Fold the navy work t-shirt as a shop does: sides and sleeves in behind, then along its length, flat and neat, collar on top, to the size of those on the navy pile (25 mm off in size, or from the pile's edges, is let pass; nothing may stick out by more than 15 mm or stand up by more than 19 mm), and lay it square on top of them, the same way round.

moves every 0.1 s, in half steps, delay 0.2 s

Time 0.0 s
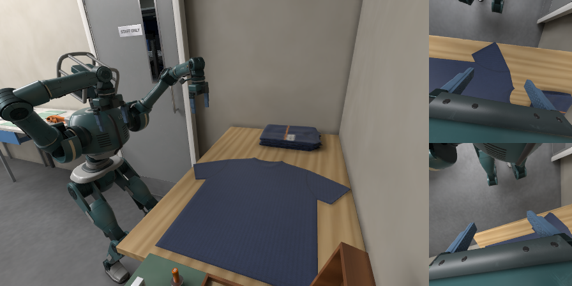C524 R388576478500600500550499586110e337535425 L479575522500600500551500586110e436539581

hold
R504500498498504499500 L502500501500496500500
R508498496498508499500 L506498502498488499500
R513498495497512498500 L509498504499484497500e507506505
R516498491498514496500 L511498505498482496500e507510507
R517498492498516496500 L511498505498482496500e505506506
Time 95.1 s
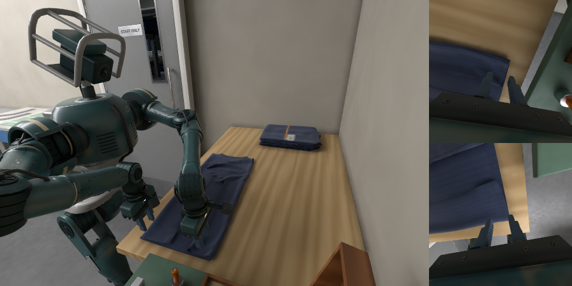C524 R435636392505599511460512409033e407554321 L481635372505599511460512409033e471564439

R500524500 L497522501
R497526501497500501500 L497526501
R497528501e516510509 L498528499497500501500
R497530501 L498530499
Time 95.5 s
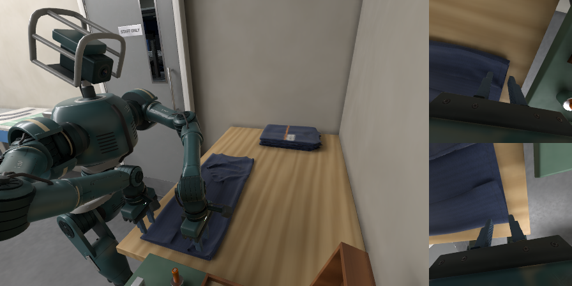C524 R435640392505599511460512409033e409557321 L481639372504599511460512409033e471567439

R498530499499500502500 L499532502
R498530499 L497530501497500501500
R498528499 L497526501
R498524499498500499500 L498524499
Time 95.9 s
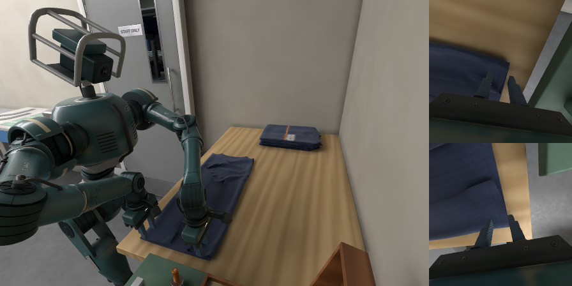C524 R435646392504600509460510409033e411560323 L480645372504599510460510409033e470571439

R498520499 L498520499
R500514500 L498514499
L500506500
R500502500499500502500
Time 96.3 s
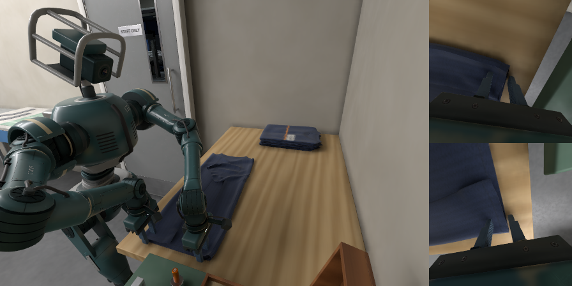C524 R434651392504600508460509409033e412563323 L480650372504600509460509409033e470573438

hold
hold
R500504500
R500506500500500500497 L500506500499500502497
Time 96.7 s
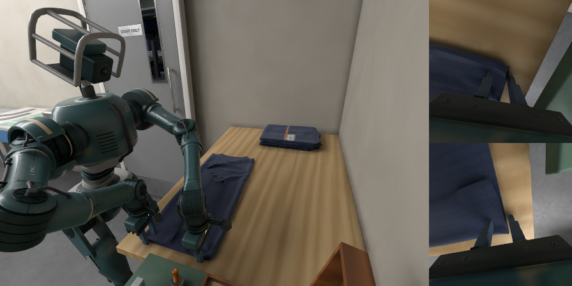C524 R434651392503600508460509409033e412563323 L480650372504600508460509409033e470573439

hold
R501506503500500500494 L501506503500500500496
R501506503 L501506503
R501506503499500502496 L501506503500500500495
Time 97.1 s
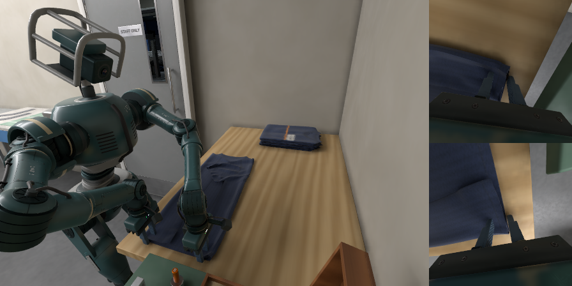C524 R435651392504600508460509409027e413563323 L480650372504600508460509409027e470573439

L502506504
R500506500499500502496 L501506503499500502496
R502506501 L501506503
R501506503500500500495 L501508503499500502496
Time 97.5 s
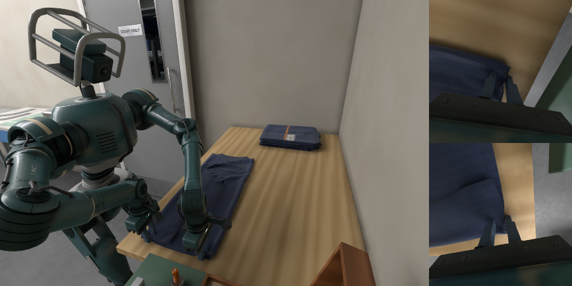C524 R435651393504600508460509409020e413563324 L480650373504600508460509409019e471573439

hold
R500508500499500502495 L501508503500500500495
L502508504
R500508500501500503497 L501508503500500500497
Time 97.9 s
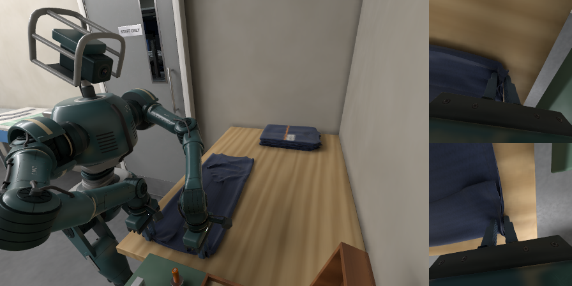C524 R435651394504600508461509409012e414564324 L481650373504600508460509409012e471573440

R502508501 L501508503
R500508500499502502497 L501508503499500502497
R501508503
L501508503
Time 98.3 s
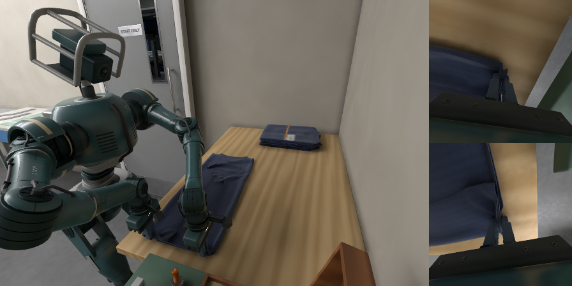C524 R435651394504600509460509409006e414564324 L481650374504600508460509409005e472572441

R500508500 L502508504502500501500
R502508501 L501508506
L501508506500500500490
L502508504
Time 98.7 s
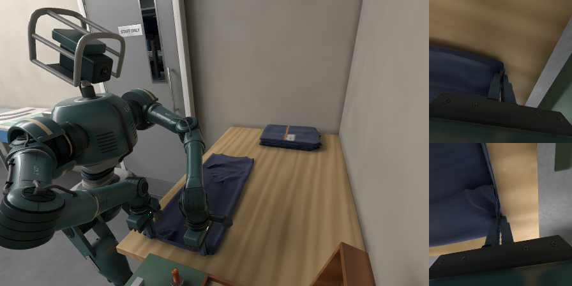C524 R435651394504600508460509409005e415564325 L481650374504600508460509409005e472572441

hold
R500508500
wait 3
R503500507 L504500508
R504492512 L505492513
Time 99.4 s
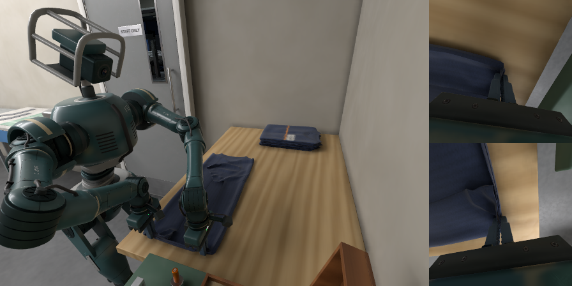C524 R435651394504600508460509409005e415564325 L481650374504600507460508409004e473572442

R506484516e518486512 L508484517
R506476516 L508476517
R508474517 L508474517
R508474517499500502500 L509474518
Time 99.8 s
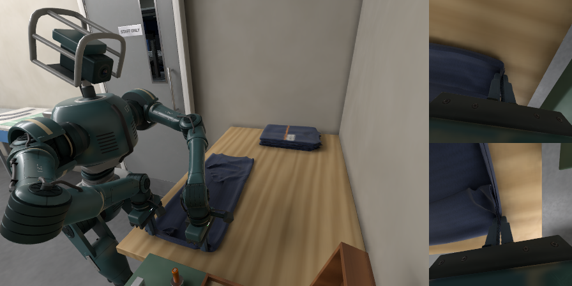C524 R437647398504600508460509409005e418562327 L482646378504600507460508409004e476569445

R508472520 L508472520499500502500
R508470520 L510470521
R509468523 L510466521
R510466524 L509466523
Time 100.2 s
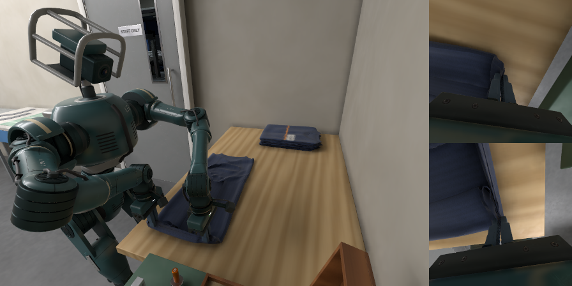C524 R438641402503600507460508409005e421559330 L484640382503600507460507409004e480565450

R510466524497498501500 L509466526
R509466526 L511466527499500502500
R511464527 L512462528
R512462528e519474525 L512462528
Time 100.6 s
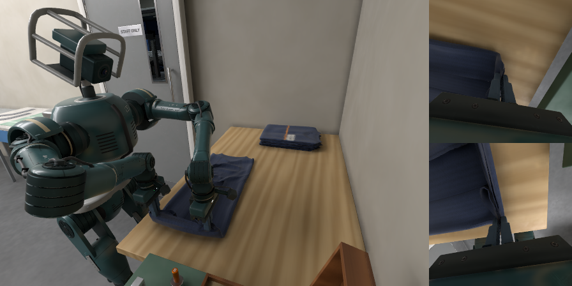C524 R440635407503600506461507408005e425555334 L486633387503600506460507409004e484559456

R511462530 L511462530
R513462531499500502500 L513462531499500502500
R515460532 L515460532
R515460532 L515460532
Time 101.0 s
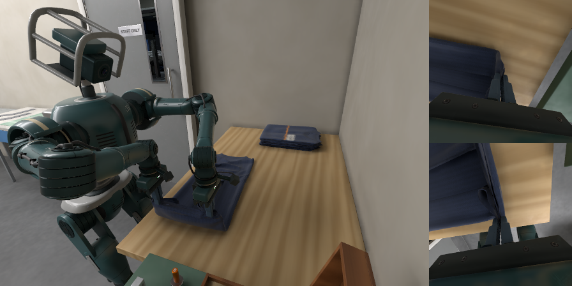C524 R443626413502600506460506408005e429549339 L488625393502600505460506409004e488554463

R513460533497500501500 L513460533
R513460533 L513460533499500502500
R514460536 L515460535
R514462536 L517460536
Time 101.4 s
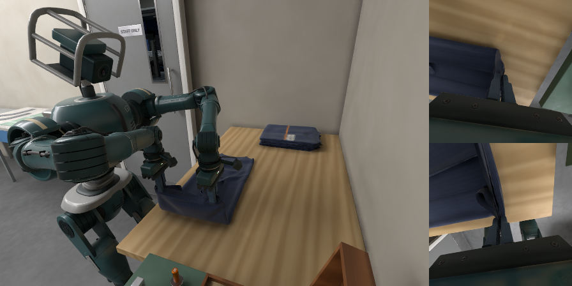C524 R446617421502600504460505408005e433545346 L492616401502600504460505409004e490549472

R516462537 L516460537498500499500
R516462537499500502500 L516462537
R516462537 L516462537499498502500
R516464537 L516464537
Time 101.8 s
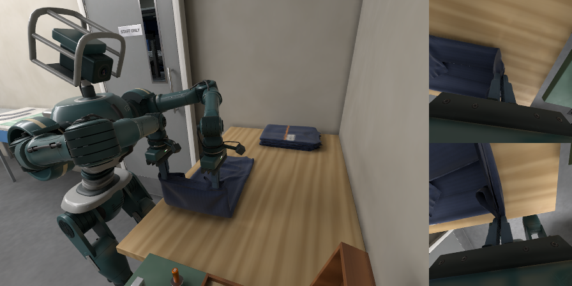C524 R449608429501600504460504408005e437541353 L495607409502600503460504409004e491545481

R516464537 L516464537
R517464539497500501500 L516466537
R516466537 L516466537497500501500
R514468539 L516466537
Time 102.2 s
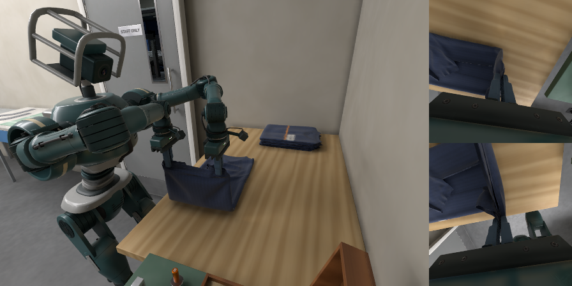C524 R453601437501600502460503408005e439537361 L498600417501600503460503408004e491541489

R516470537 L516468537
R515470535500500500500 L517470536
R515472535 L515472535
R515472535 L513472533499500502500
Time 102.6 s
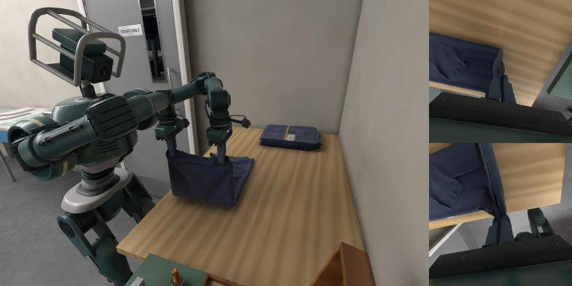C524 R455595443501600502460502408005e441534369 L501594424501600502460502408004e491539497

R513472533499500502500 L513472533e492486529
R513474531 L515474532
R513476531 L513476531
R513478531498500499500 L514478529500500500500
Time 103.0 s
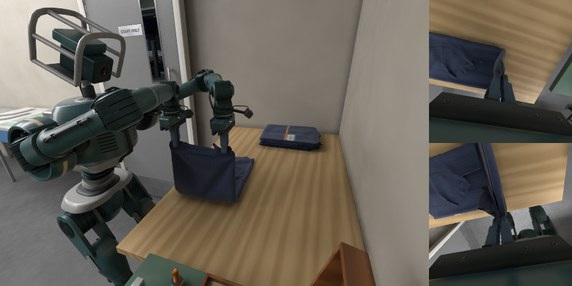C524 R458589451500600501460501408005e442532377 L504588431500600501460501408004e490537504

R511480530 L512478528
R511480527 L512478525499500502500
R510480524 L510482524
R510482521500500500500 L510484521
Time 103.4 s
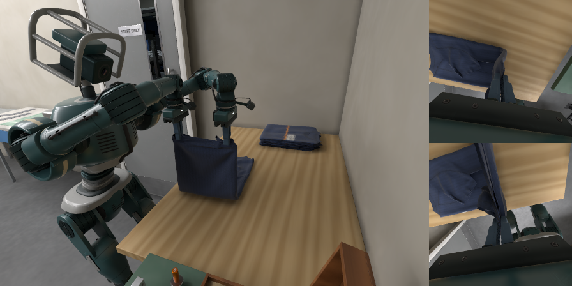C524 R461584457500600501460501408005e442531384 L507583437500600501460500408004e488536509

R508484520 L508484520498500499500
R508486517 L508484517
R504492512 L505492511
L502498504
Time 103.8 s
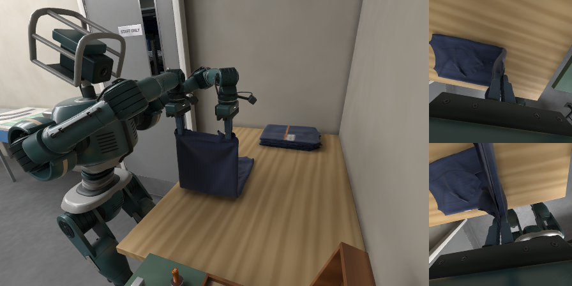C524 R463581461500600500460500408005e442529389 L508580441500600500460500408004e487535513

hold
hold
hold
hold
L500500500
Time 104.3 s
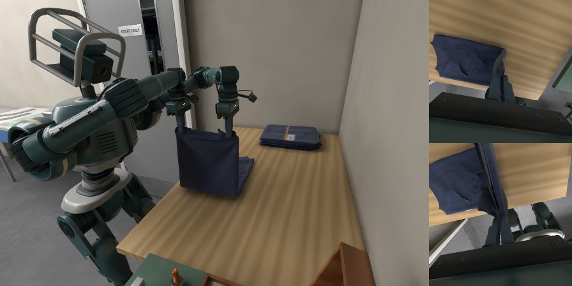C524 R463581461500600500460500408005e442529389 L508580442500600500460500408004e487535513

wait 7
R499500497 L499500497 B500501500
B500502500
R498500496 L499500494 B500503500
R497500493 L497500493 B500504500
R496500492 L496500492 B500504500
R497500491 L497500491 B500505500
